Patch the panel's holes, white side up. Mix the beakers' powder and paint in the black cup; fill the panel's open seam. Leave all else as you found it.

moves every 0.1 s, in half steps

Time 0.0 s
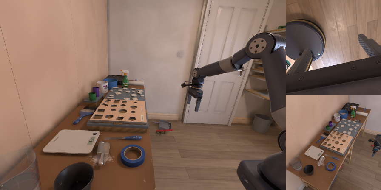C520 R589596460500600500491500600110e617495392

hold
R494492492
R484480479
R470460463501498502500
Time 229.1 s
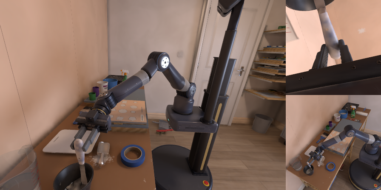C520 R453581333487530406599500486027e519520434

R461498504
R462498483
R471498474
R480496470
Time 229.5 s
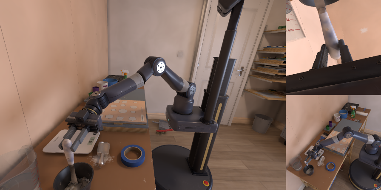C520 R445581331487530406599500486027e515527432

R490496467
R499496466
R508496464
R515496466
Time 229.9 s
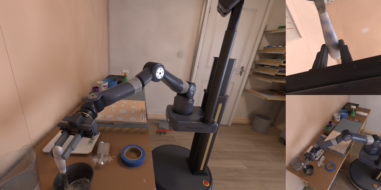C520 R444581323487530406599500486027e514534428

R527498472
R536498488
R539498516
R535498536
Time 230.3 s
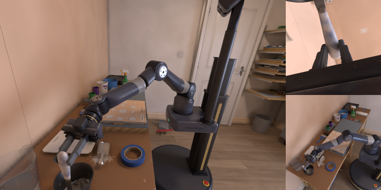C520 R451581320486530406599500486027e518529427

R524498539
R512498536
R499498536
R487498532
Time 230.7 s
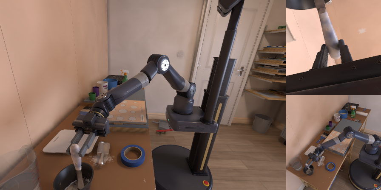C520 R453581328487530406599500486027e519522431

R474498522
R469498506
R472498486
R482496473
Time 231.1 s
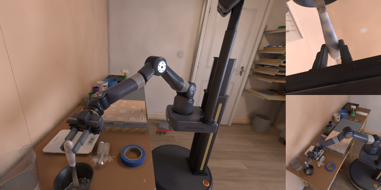C520 R447581329487530406599500486027e516527431

R494496469
R504496469
R516496468
R521496472
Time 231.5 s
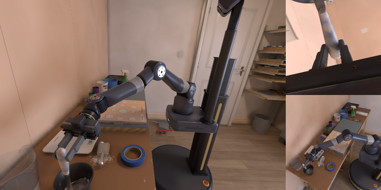C520 R447581322487530406599500486027e516531428

R514496485
hold
hold
R506498521
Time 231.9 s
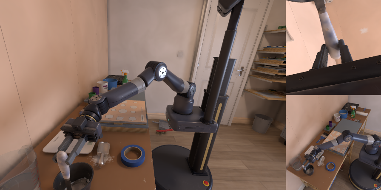C520 R449581320487530406599500486027e517531427

R509496538
R509494556
R510498563
R510498553
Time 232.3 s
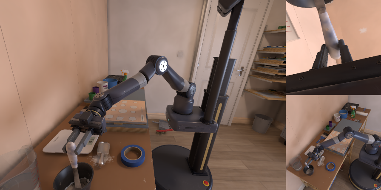C520 R450581330486530406599500486027e518523432

R507498532
R506498498
R505498466
R505498444
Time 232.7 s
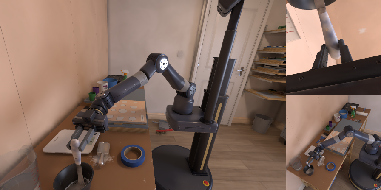C520 R451581331487530406599500486027e518522432

R504498435
R505496446
R504496469
R507496500
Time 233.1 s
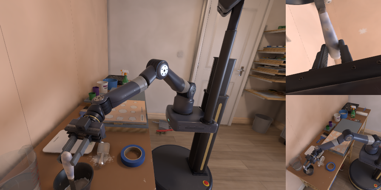C520 R452581319487530406599500486027e518529426

R511496524
R514496542
R517496550
R516498541
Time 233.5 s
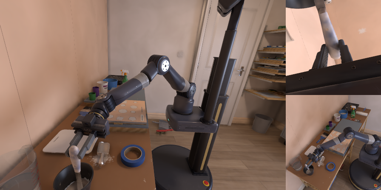C520 R455581327486530406599500486027e520522430

R511498524
R500498500
R493496478
R488498461
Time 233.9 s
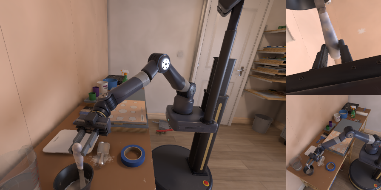C520 R455581327487530406599500486027e520522430

R486498455
R490496463
R494496479
R496496511
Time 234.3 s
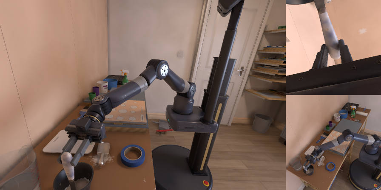C520 R452581319487530406599500486027e518529426

R499498538
R498496561
R499496568
R499498556
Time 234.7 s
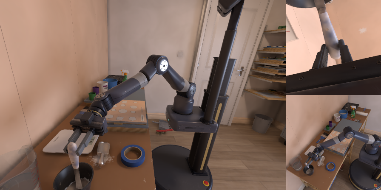C520 R451581330486530406599500486027e518523432

R501498534
R496498501
R490498470
R485498446
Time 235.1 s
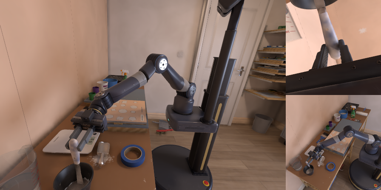C520 R450581331487530406599500486027e517524432

R482496439
R483496450
R490496470
R496496501
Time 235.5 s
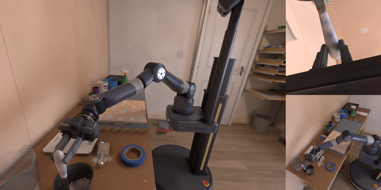C520 R446581320487530406599500486027e515534427

R499496526
R499496546
R501498552
R500498543
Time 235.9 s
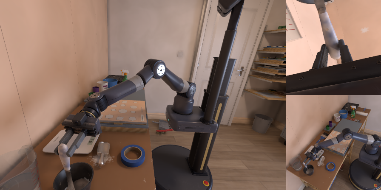C520 R446581328486530406599500486027e515528431

R499498526
R503498500
R503498478
R504498459
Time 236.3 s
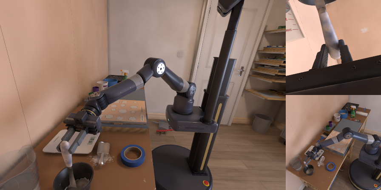C520 R445581328487530406599500486027e515528431

R504496452
R504496462
R506496478
R509496508
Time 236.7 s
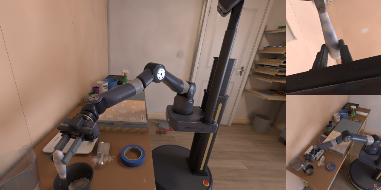C520 R446581320487530406599500486027e515534427

R514496535
R519496558
R522498566
R520498553
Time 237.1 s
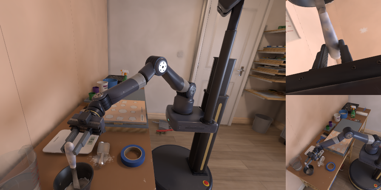C520 R450581330486530406599500486027e517524432

R514498532
R509498498
R504498469
R505498444
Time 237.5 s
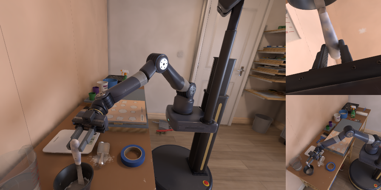C520 R451581331487530406599500486027e518523432

R505496436
R505496446
R504496469
R508496497
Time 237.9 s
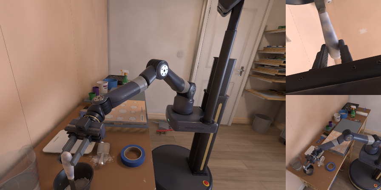C520 R452581319487530406599500486027e518529426

R511496524
R514496545
R517496550
R516498541
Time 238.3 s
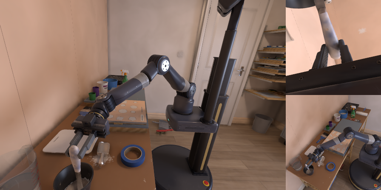C520 R455581327486530406599500486027e520522430

R509498526
R500498500
R492496476
R484498459
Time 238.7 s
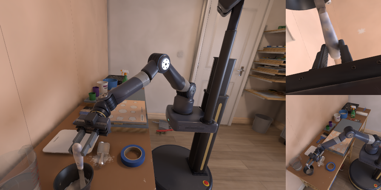C520 R455581327487530406599500486027e520522430

R481498454
R486498461
R490496477
R494496509
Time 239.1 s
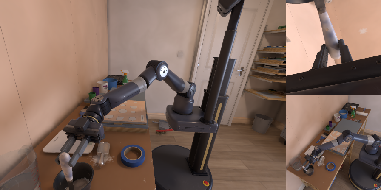C520 R451581318487530406599500486027e518531426

R496496538
R496494561
R496498568
R496498558
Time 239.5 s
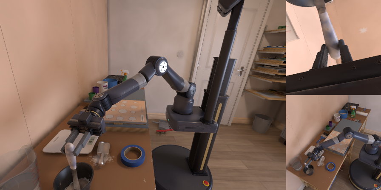C520 R449581329486530406599500486027e517524432

R498498537
R499498518
hold
R502498503
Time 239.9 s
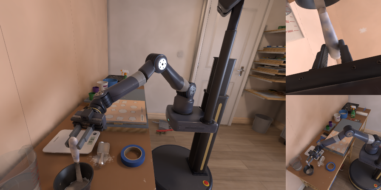C520 R449581334487530406599500486027e517522434

hold
R504498499
R521498484
R536498468
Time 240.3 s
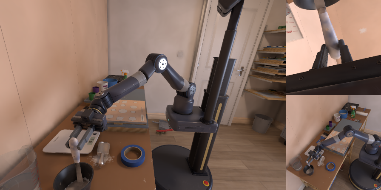C520 R451581333487530406599500486027e518522433

R530496463
R514496462
R500498463
R488498467
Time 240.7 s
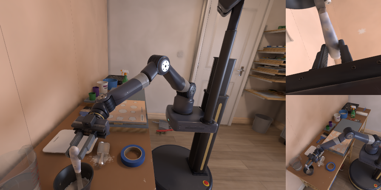C520 R454581324487530406599500486027e519525429

R472496476
R463496488
R467496512
R475496534
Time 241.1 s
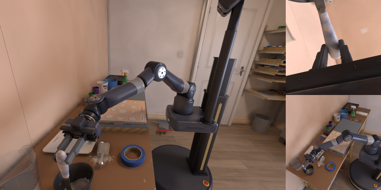C520 R447581321487530406599500486027e516532427

R490496543
R504498542
R518496541
R529496538
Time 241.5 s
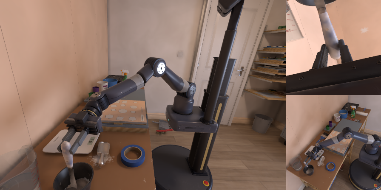C520 R447581330486530406599500486027e516526432

R538496524
R541498504
R535498484
R526496471
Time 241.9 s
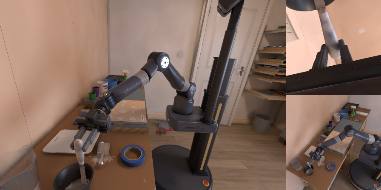C520 R455581331487530406599500486027e520520433

R515496466
R505498464
R496496465
R488498467
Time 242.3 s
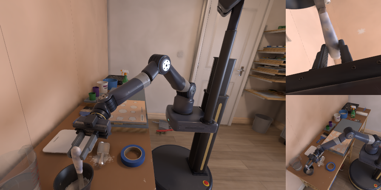C520 R456581323487530406599500486027e520524429

R478496471
R470498477
R464496492
R460496510
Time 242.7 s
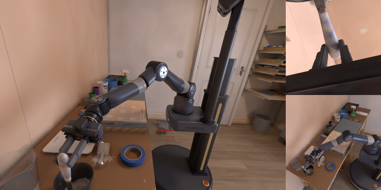C520 R449581318487530406599500486027e517532426

R466496525
R478498534
R490496540
R500496540
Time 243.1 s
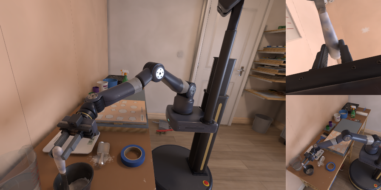C520 R444581325487530406599500486027e514532429

R508496537
R515498536
R525498534
R533498528
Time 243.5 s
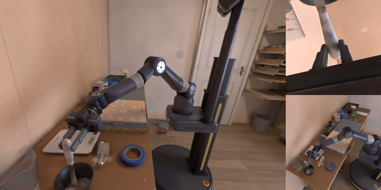C520 R446581332486530406599500486027e516525433

R540498513
R544498495
R536498478
R526496468
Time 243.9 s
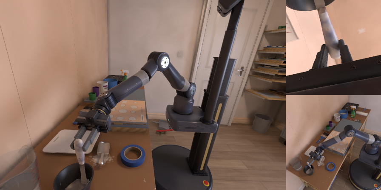C520 R455581331487530406599500486027e520520433

R514498465
R506498465
R496496468
R489496468
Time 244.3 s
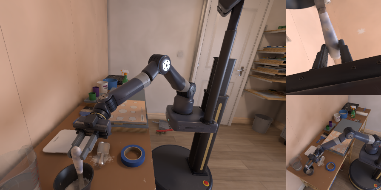C520 R456581323487530406599500486027e520523429

R477496470
R469498476
R462498493
R460496510
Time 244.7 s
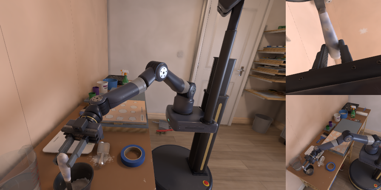C520 R449581318487530406599500486027e517532426

R469496526
R479496536
R490496540
R499496538
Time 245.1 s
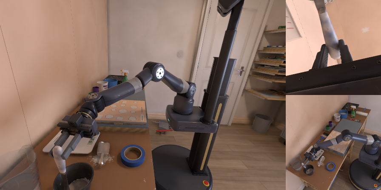C520 R444581325487530406599500486027e514532429

R508498537
R516498535
R526498531
R534498522
